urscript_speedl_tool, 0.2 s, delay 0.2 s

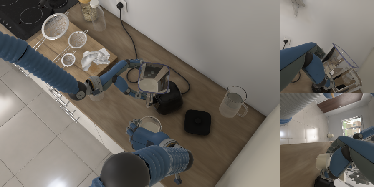R -2 1191 452, 10 74 67, -99 0 15, 81, tips 28 21 198, 37 128 199, 7 129 200, -22 124 193. L -12 1071 654, 85 51 -13, -29 24 -93, 99, tips 26 -8 198, 37 -135 199, 7 -131 199, -22 -126 194. Camera 1326, -3 87 49, 100 4 0

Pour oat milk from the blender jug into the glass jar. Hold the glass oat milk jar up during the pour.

speedl(in_tool([-0.010, 0.020, -0.047, -0.45, -0.02, -0.54]), a=5) # right
rq_move(145) # right
set_thumb([0.000, 0.000, 0.000]) # right
set_index([0.000, 0.000, 0.000]) # right
set_middle([0.000, 0.000, 0.000]) # right
set_ring([0.000, 0.000, 0.000]) # right
speedl(in_tool([-0.019, 0.081, -0.074, -0.42, -0.21, 0.52]), a=5) # left
rq_move(114) # left
set_thumb([0.000, 0.000, 0.000]) # left
set_index([0.000, 0.000, 0.000]) # left
set_middle([0.000, 0.000, 0.000]) # left
set_ring([0.000, 0.000, 0.000]) # left
